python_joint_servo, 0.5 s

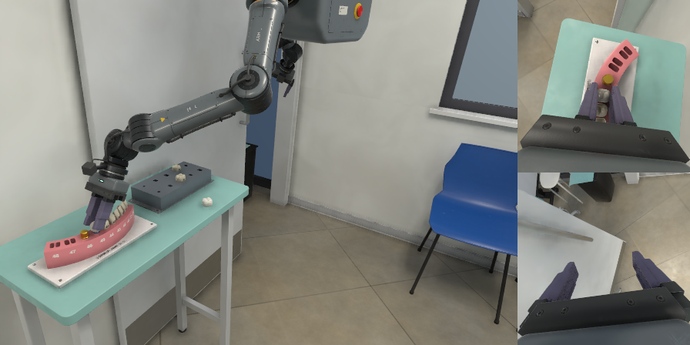R joints 85 35 -126 132 -84 -58 76, 360 -243 253, 51 -19 -84, -77 -54 -35, 94. L joints -32 31 40 74 -19 -54 -86, 120 778 89, -10 52 -85, 98 19 0, 23. Torso joints 687. Base. Camera -683 1121 618, 57 -70 -42, -76 -65 6
right.servo_j([1.481, 0.619, -2.203, 2.307, -1.459, -1.012, 1.335])
right.gripper.move(0.094)
left.servo_j([-0.555, 0.543, 0.692, 1.293, -0.339, -0.945, -1.500])
left.gripper.move(0.023)
torso.move(0.687)
base.move(0.000, 0.000, 0.000)

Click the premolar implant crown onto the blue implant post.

right.servo_j([1.482, 0.622, -2.203, 2.308, -1.458, -1.012, 1.332])
left.servo_j([-0.545, 0.548, 0.665, 1.264, -0.317, -0.925, -1.501])
left.gripper.move(0.000)
